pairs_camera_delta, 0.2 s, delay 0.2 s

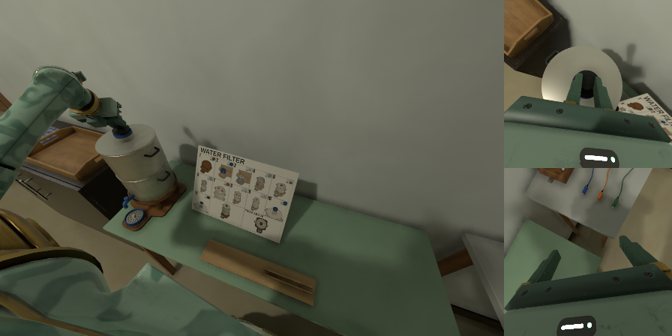R 588 370 312, 57 43 70, 32 66 -67, 110. L -455 -150 616, -9 17 98, 99 -12 11, 21. Base. Head 26 45. Camera 730, 0 -71 -71

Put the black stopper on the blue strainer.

L: position x=+0 y=+5 z=+5 grip=-21 | base forward=+0 left=+0 turn_left=+0.0
